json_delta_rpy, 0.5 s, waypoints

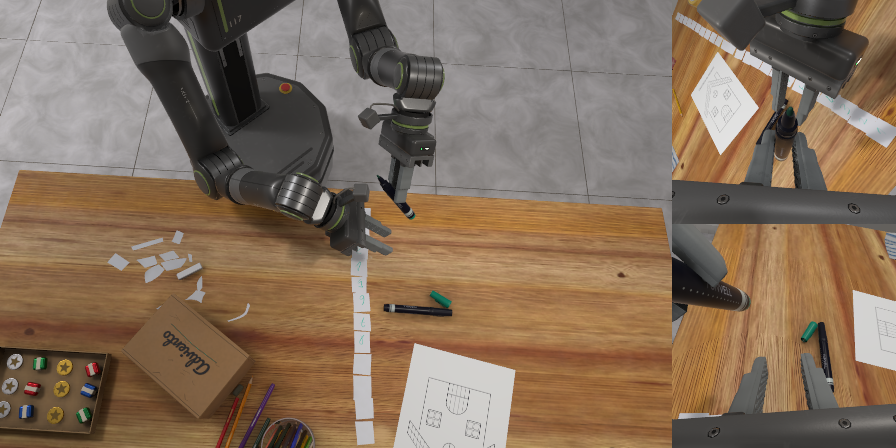R 715 -155 145, 62 47 -63, 73 -65 23, 31. L 680 -102 229, 41 -50 -76, -80 20 -56, 16. Camera 893 -454 1070, -27 25 -93, 66 75 1

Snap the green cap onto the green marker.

{"right": {"position": {"x": 67.4, "y": 25.9, "z": -51.2}, "rotation": {"roll": 6.6, "pitch": 7.7, "yaw": -26.6}, "grip": 0.25}, "left": {"position": {"x": 16.9, "y": 11.0, "z": 41.2}, "rotation": {"roll": 12.3, "pitch": -11.8, "yaw": 5.7}, "grip": 0.00}}
